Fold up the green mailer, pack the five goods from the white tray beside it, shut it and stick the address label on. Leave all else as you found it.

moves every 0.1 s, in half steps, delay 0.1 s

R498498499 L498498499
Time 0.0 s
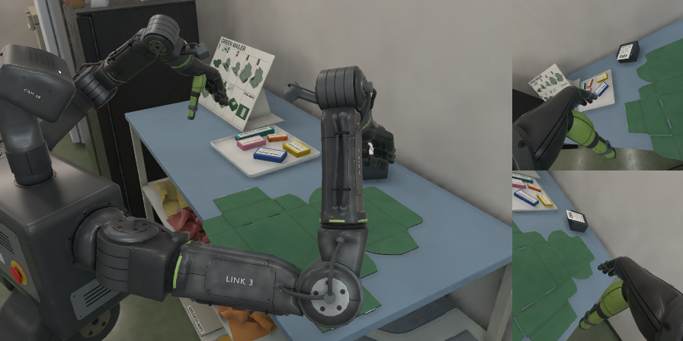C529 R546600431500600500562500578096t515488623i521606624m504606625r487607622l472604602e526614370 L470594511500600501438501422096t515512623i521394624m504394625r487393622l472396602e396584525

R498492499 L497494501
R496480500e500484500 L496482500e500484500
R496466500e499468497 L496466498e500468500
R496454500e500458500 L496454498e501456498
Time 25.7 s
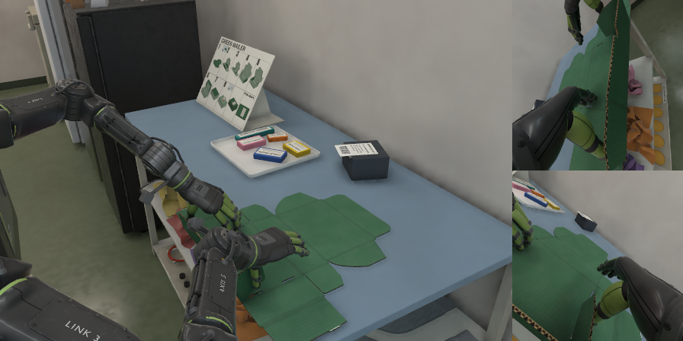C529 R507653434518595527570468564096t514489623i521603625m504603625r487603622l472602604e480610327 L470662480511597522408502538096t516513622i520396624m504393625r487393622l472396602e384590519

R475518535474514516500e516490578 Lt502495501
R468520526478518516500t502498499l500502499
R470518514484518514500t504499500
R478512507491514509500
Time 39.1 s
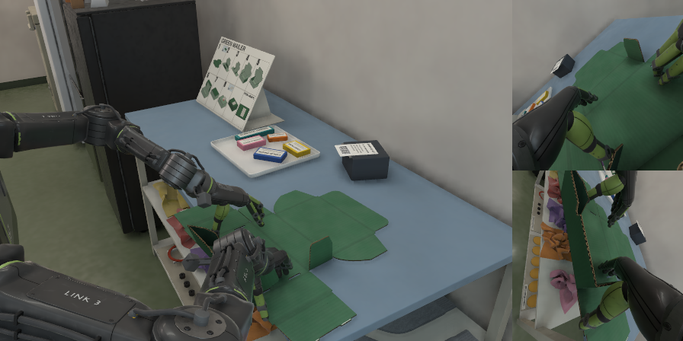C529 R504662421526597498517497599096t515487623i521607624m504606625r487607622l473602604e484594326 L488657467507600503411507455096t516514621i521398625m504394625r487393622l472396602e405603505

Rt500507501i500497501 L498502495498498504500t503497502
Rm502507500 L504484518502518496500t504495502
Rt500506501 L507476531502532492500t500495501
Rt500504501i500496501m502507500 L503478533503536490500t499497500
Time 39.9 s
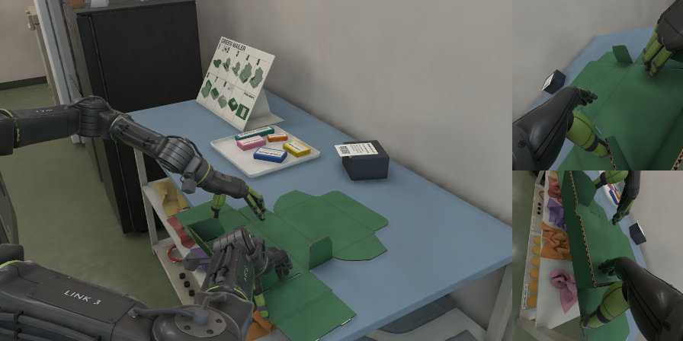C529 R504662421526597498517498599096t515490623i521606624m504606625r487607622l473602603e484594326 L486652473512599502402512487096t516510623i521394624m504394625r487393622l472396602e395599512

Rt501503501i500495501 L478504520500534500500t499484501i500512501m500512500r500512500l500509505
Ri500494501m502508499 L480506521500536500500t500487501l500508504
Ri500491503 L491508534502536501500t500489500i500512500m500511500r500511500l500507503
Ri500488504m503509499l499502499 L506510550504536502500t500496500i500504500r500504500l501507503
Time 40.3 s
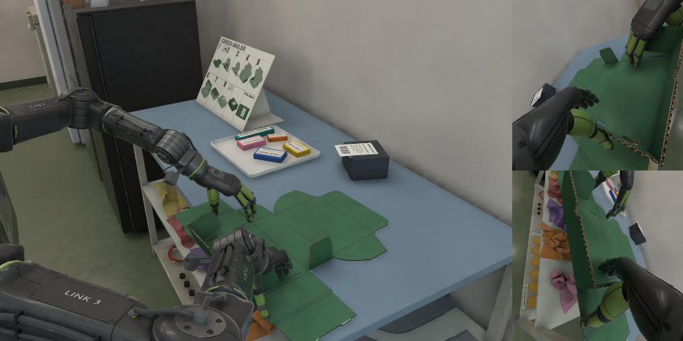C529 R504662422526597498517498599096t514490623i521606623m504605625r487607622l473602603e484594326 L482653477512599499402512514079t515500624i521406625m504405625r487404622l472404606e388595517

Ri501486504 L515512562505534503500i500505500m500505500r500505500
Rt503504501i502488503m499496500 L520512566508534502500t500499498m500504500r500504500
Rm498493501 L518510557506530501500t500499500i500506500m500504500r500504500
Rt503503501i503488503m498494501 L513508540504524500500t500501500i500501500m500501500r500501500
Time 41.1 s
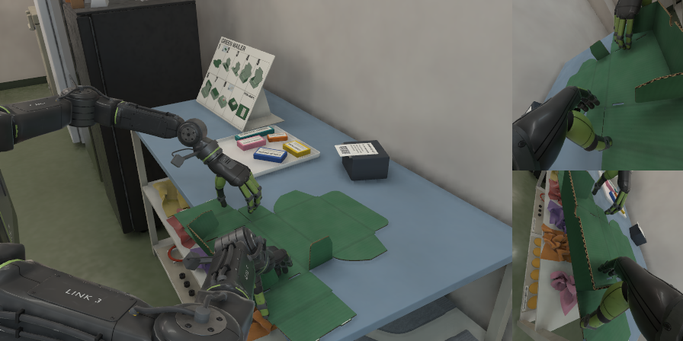C529 R504662422525597499516497599096t515490623i520603625m504607625r487607622l472604602e484594326 L485655494511599501412509546067t515494625i521412625m504411625r488411622l473410609e388594517

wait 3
Ri504489503 L500500500
hold
L500500500
Ri504490502
hold
Ri504491502
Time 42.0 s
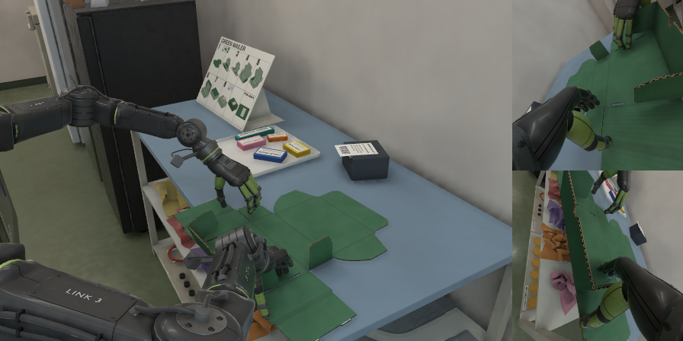C529 R504662422525597499516497599096t515490623i521603625m504607625r487607622l472604602e484594326 L485655494511599501412509546067t515494625i521412625m504411625r488411622l473410609e388594517

Ri504491502
hold
Ri504490503
R500530491490500502500i504489503 L502500505498502495500t500496500i500505500m500505500r500505500l500504500
R502530492493498496500i504488503 L502500514496504482500
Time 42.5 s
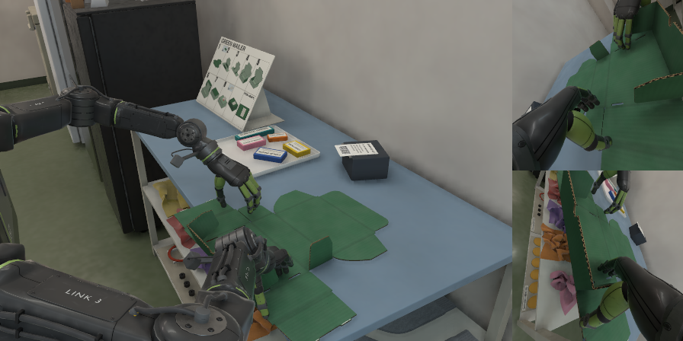C529 R504662422525597499516497599096t516490623i521603625m504607625r487607622l472604602e484594326 L485655494512599501412511547066t515494625i521413625m504412625r488412622l473411609e387594517

R502528492496498491500 L499500524492506471500t500496500m500505500r500505500l500504500
R504526493498496490500t501503501 L498500526491508469500t500496500i500504500m500505500r500504500l499504500
R505524491501496489500t500504501e497508496 L500500527491506469500t499500500i500500499m500501500
R507522490502496488500t499505501i502492502e496510491 L503500524491506469500t500493500i500504500m500502500l500502500
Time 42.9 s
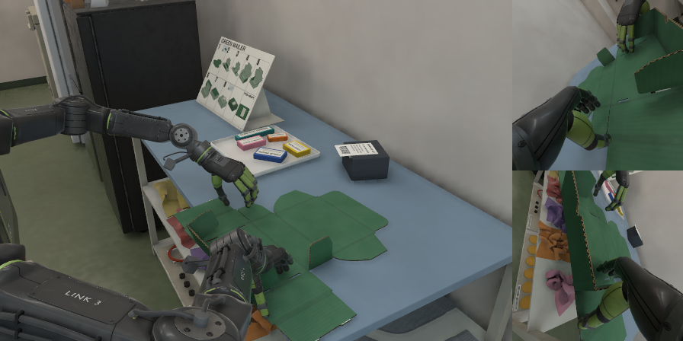C529 R505662423532595501514494599096t518486622i523599626m504607625r487607622l472604602e484595325 L486655499534594494419532549056t515489625i521418625m504418626r488418622l472417609e378603518

R510522489505494487500t498506501i501493501 L501502523493506469500t500498500i500501500
R512520490507494486500t497506501i500494501 L501502525493506469500t500493499i500505500m500503499
R514520491508494488500t496506501i499495501 L501502525491508469500t500501500i500500501m500501500
R513518493509496491500 L503504524492508467500i500499500
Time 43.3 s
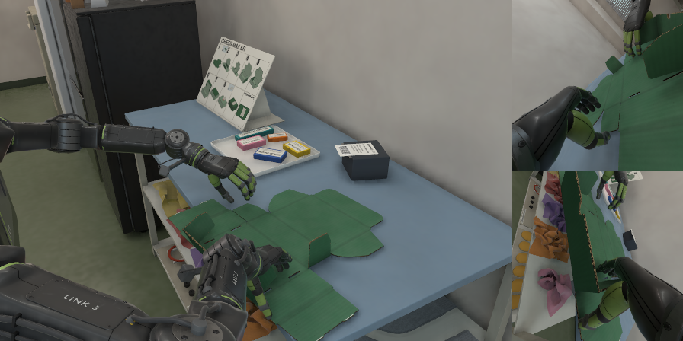C529 R505661423540591505511490599096t516488622i524596627m504607625r487607622l472604602e483597323 L486654504554583486432553551048t515484624i521421625m504420625r488419622l473417609e373616515

R513518493508496493500t499505501i499498500 L509508522494506472500i500498500
Ri498500500 L519514516497502480500t500501500
Ri498501499 L524514501498502490500
Rt502504501i499506499 L526508480
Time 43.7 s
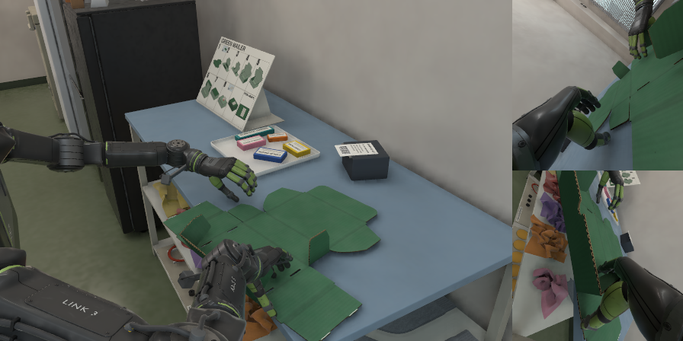C529 R506662423543590506509489599096t513488622i522595627m504607625r487607622l472604602e482597322 L489656508566573482443565551051t515486624i521420625m504420625r488419622l473417609e376624509

Ri500510498 L529502466500500500500e517500493
Rt503504501i500509498 L528502458e516500495
R509518496503498504500 L523502465t502502500
R510520498497500510500t505503501i500503499
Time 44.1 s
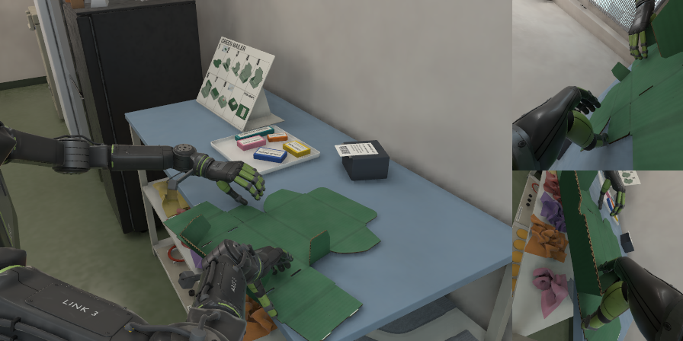C529 R506662423543590506509489599096t512489622i521604625m504607625r487607622l472604602e482597323 L494656502566573482443565551053t510488624i521419625m504420625r488419622l473417609e379624508

R511522501494500517500 L509494482501500503500t508499501
R511522501493498519500t506503501 L516472474503500506500t510497501
R509522500493498519500t507504501 L526452464505498512500t511495501
R507524499493500519500 L533450454509496518500
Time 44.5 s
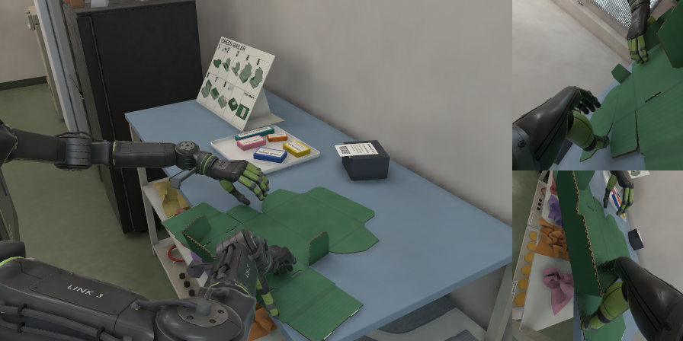C529 R507663423531595499509498600096t514488622i520607624m504607625r487607622l472604602e485591328 L498651497563576485440560552053t517488625i521419625m504420625r488419622l473417609e381620510

R508526497492502516500 L536460456511494522500t500498500
Rt505503501i501498501 L541476451511494522500t497500500e554416512
R505528496491502504500m500499501 L542492450512494520500
R503528495 L542508450510494519500
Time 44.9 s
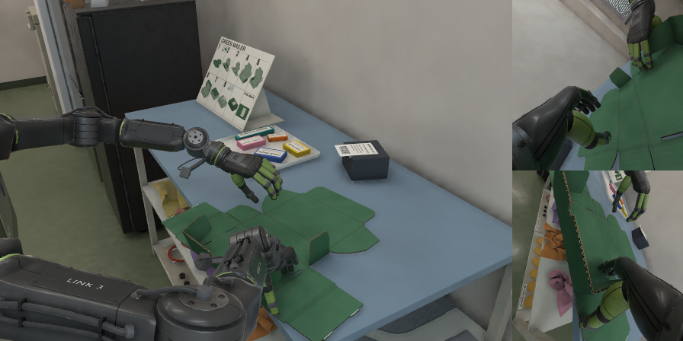C529 R508662423525597499509499600096t516489622i521607624m504606625r487607622l472604602e485590329 L504646488552585493430547554052t516486625i521419625m504420625r488419622l473417609e389607513

Ri500498501 L538520452510496516500
L533532458506496510500
L525538465502498505500
L516536477501500503500
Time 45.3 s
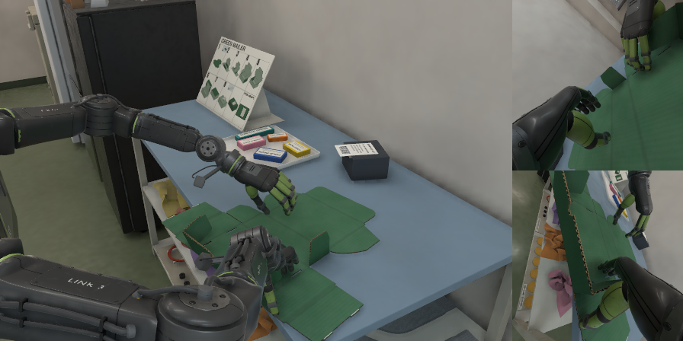C529 R508662424525597499509498600096t516488622i521606624m504606625r487607622l472604602e485590329 L511651479543590500424536554052t516487625i521419625m504420625r488419622l473417609e402597509

Rt502503501m501501502 L511524488
L506512497
hold
Rt502504501
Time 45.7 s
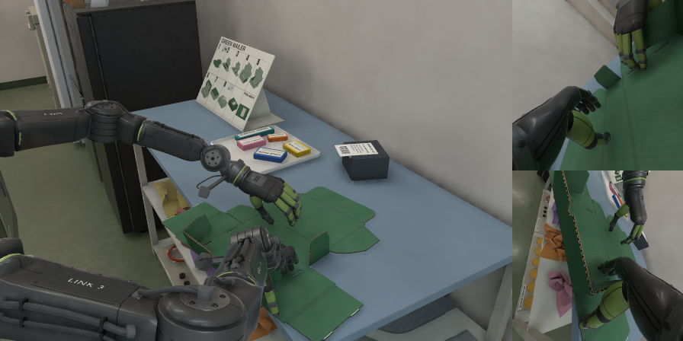C529 R508662424525597500509498600096t516488622i521606624m504605625r487607622l472604602e485590329 L513655476543590500424536554052t516487625i521419625m504420625r488419622l473417609e405600505

Rt501504501m500502501
hold
Rm500503501
hold
R501518494 L494488512
R501494494t500503501 L480460535e472468528
R502474505491496504500t500503500 L468448553502502501500t499495500i500505500m500505500r500505500l500505500e458464537
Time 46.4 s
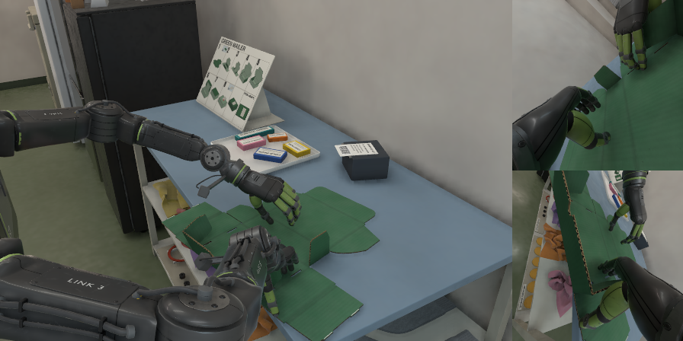C529 R508662423525597499509499600096t516490623i521606624m504607626r487607622l472604602e485589329 L512654478543590500424536554052t516487625i521419625m504420625r488419622l473417609e403597508

R502460526495482502500t499500500 L459462562505506503500
R499454538498470499500t499497500i500501500m500499499 L461484554511510506500t500495500i500505500m500505500r500505500l500505500
R499456540500466500500t499496500m500498499 L475498535516516508500t500496500i500505500m500504500r500505500l500504500
R501462541500466500500e507486542 L491508518520522513500t501493499
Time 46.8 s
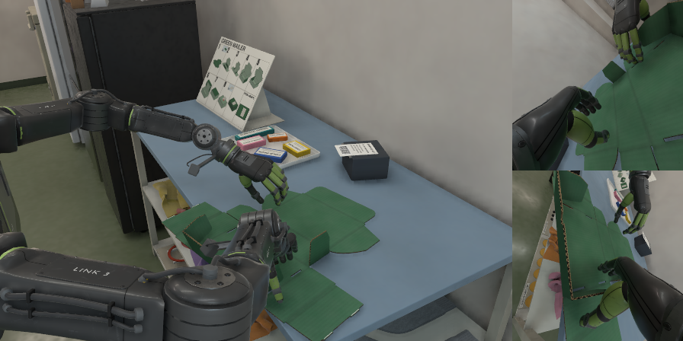C529 R509655429524597500494502600096t515489623i521605624m504608626r487607622l472604602e487584335 L505647490540591503426530560042t515482625i521425625m504425625r488424622l473423609e396595513

R500468543500466500500 L497512510522524514500t500498500i500502500
R496476547502466501500 L499510511522524514500
R484490553502466501500 L497512510522522514500
R478506556501468498500 L498508508521520511500
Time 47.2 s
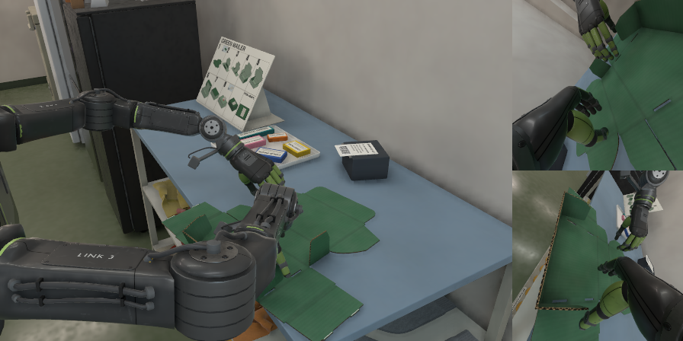C529 R508649439523597506469502595096t515488623i521604625m504606625r487607622l472604602e488585344 L504650493532594512436512576036t515479625i521428625m504427625r488427622l473425609e402594509

R473530552501470498500 L497506505516516508500
R478546538500478500500 L498504504511510506500
R487552516500490500500 L497500501505504503500
R493548501
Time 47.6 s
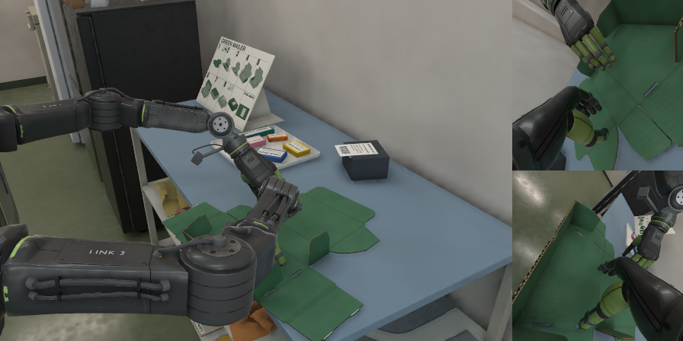C529 R503656449521597510452502587096t515488623i521604625m504606625r487607622l472604602e487593354 L504652495528594519444501583037t515479625i521428625m504427625r488427622l473425609e405593507

R496540495e497522505
R499530497e498514508 L499498497500500500500
R500528496
R499530497
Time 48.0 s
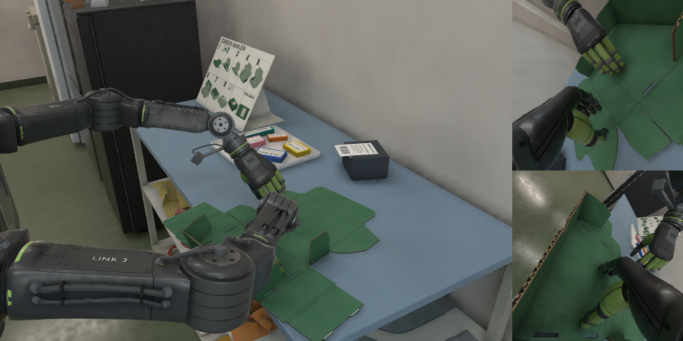C529 R503662449521597512451500587096t515488623i521605625m504607625r487607622l472604602e486596354 L503652495528594519444500583037t515479625i521428625m504427625r488427622l473425609e405593507

R499528497494500499500i501502500
R499528497
L499500502
hold
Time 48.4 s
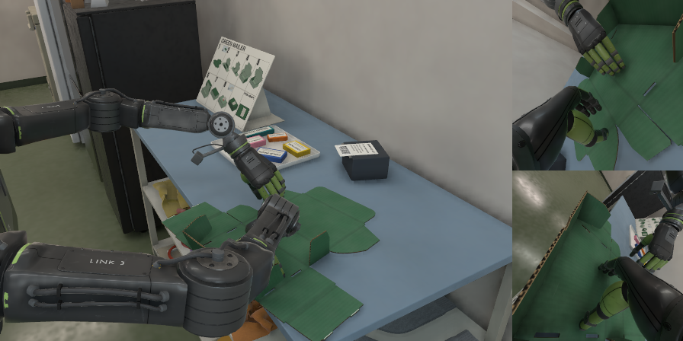C529 R503662449521597514451498587096t515487623i520606624m504606625r487607622l472604602e486597354 L503652494528594519444500583037t515479625i521428625m504427625r488427622l473425609e406593507

Rm500500501
Ri502501500
R499526497t501502501 L499500502
R499506497 L481498510
R499478497 L460494517t500504500i500495500m500496500r500495500l500495500
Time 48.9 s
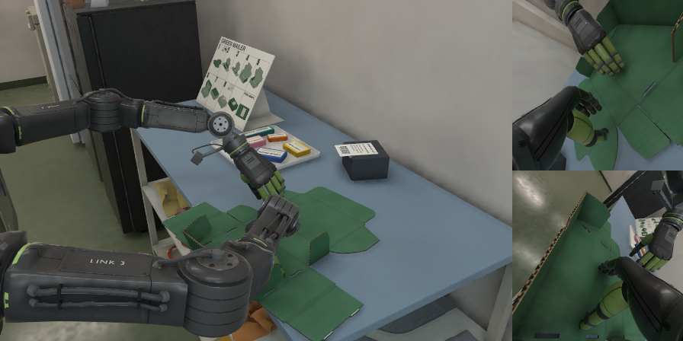C529 R503662449521597514451498587096t515487623i521607624m504606625r487607622l472604602e486596354 L503652495528594519444500583037t515479625i521428625m504427625r488427622l473425609e404593508

R498440499i501499500 L445492519t500516500i500484500m500484500r500483500l500484499e447484538
R498402499e508444493 L441490514499498502500t500528500i500473500m500477501r500478501l500476496
R500396487499506497500t499499500i499499501e507438481 L439492509498496504500t500526499i500475499m500472499r500475500l500477493
R508410475500514500500i499500500e505444473 L442494504497494505500t500519497i500485499m500480499r500482499
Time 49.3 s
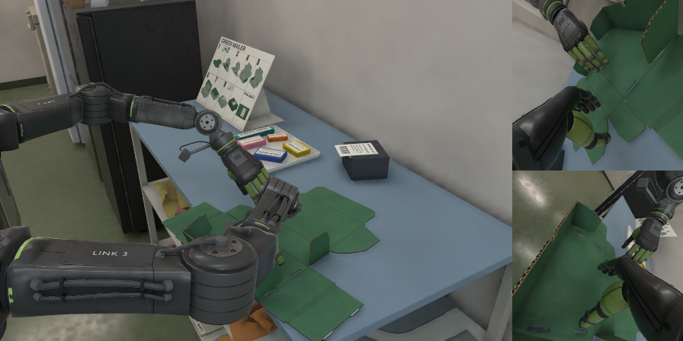C529 R503652449522597511451501587096t516489623i522606624m504606626r487607622l472604602e488590353 L493651499528594519443500582066t515494626i521412626m504413626r488412622l472410608e395591514

R517448459499524502500 L443498502496494507500t500508498i500493499m500489499r500489499
R523478447500532500500m500500499 L443498502496494507500i500496499r500495499
R525498439498534499500 L443500502496494507500
R525500439498536499500 L444500500496494507500
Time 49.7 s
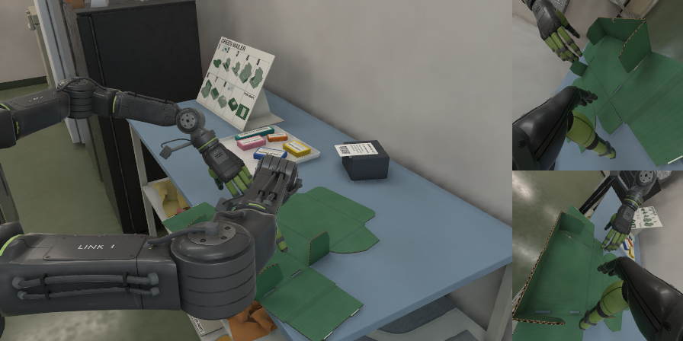C529 R507639441523597507466502594096t515488623i521602625m504606626r487607622l472604602e488580344 L481651499523596518439500580096t515512623i521395625m504394625r487394622l472396602e385588519

R522506439500536500500 L453514500496494507500
R520516440500534500500e492488455 L464530500497496505500
R510550454500524500500e495502475 L480536499
R499580472500512500500e499528493 L494534499e508510497
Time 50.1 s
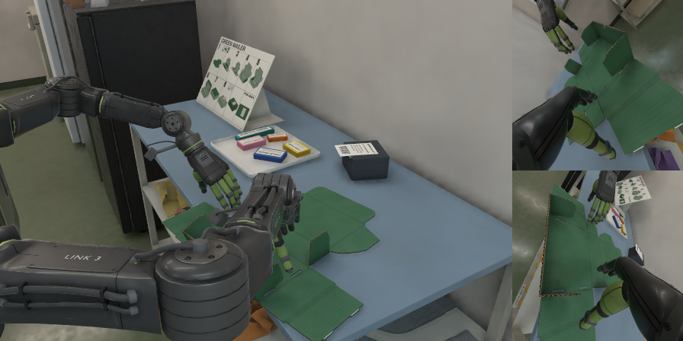C529 R513642427525597500494502600096t515488623i521602625m504606625r487607622l472604602e486577331 L470655499518597516436499577096t515512623i521394624m504393625r487393621l472396602e377590521

R489588486e501540503 L498528499e511506497
R493574492 L501518498e506508497
R494558495 L498518499
R495540497 L498516499
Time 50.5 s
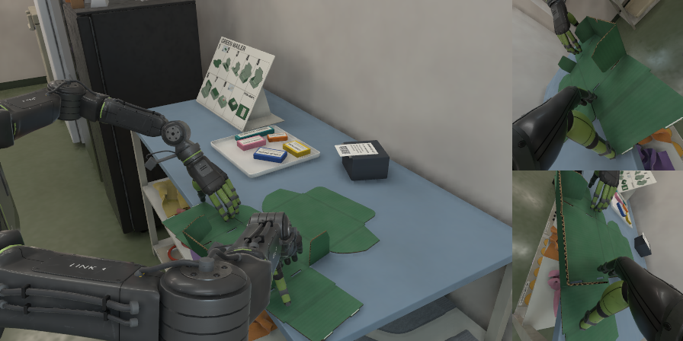C529 R512660424524597499497502600096t515488623i521602625m504606625r487607622l472604602e486585332 L470661499518597516436499577096t515512623i521394624m504393625r487393621l472396602e377591521

R496526498 L496516498
R497530496i501505498 L498520499i500501500
R497528496495504502500i503505498 L504520502503502504500
R493526492492508503500i503506498 L511518506502508505500t501500500
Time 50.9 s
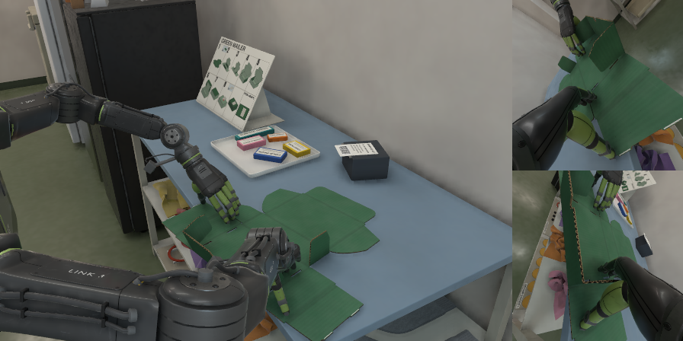C529 R511662424525597502497498600096t514488623i519602625m504606625r487607622l472604602e486587331 L470662499520597515436501577096t514513623i520394624m503394625r487393621l472396602e378593521

R486526488490512502500t502500500i504507498m500500501 L520518510502512505500m502500500
R480526487490514502500 L526520511504516505500
R476526485491516504500t504500500i505505498m501497501 L529520513504516505500t500498501i500502501m500499501
R474524484491518504500t505501501i505501500m503494502 L529518513504516505500
